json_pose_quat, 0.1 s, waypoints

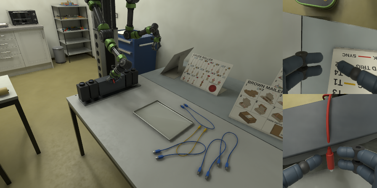R 497 -310 840, -53 16 -83, 21 98 5, 22, tips 0 -20 130, 12 19 130, -12 19 131. L 368 321 972, 8 -14 -99, -6 99 -14, 22, tips 0 20 130, 12 -19 131, -12 -19 130. Base. Camera 1600 -966 1479, -64 57 -51, 65 76 3
{"right": {"position": [0.497, -0.310, 0.840], "rotation": [0.285, -0.097, -0.952, -0.053], "gripper": 0.022, "thumb": [0.000, -0.020, 0.130], "index": [0.012, 0.019, 0.130], "middle": [-0.012, 0.019, 0.131]}, "left": {"position": [0.368, 0.321, 0.972], "rotation": [0.037, -0.034, 0.996, -0.069], "gripper": 0.022, "thumb": [0.000, 0.020, 0.130], "index": [0.012, -0.019, 0.131], "middle": [-0.012, -0.019, 0.130]}, "base": [0.000, 0.000, 0.000]}

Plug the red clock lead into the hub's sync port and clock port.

{"right": {"position": [0.499, -0.310, 0.841], "gripper": 0.017, "thumb": [0.000, -0.015, 0.129], "index": [0.012, 0.015, 0.130], "middle": [-0.012, 0.014, 0.130]}, "left": {"position": [0.368, 0.322, 0.971], "middle": [-0.012, -0.018, 0.131]}}
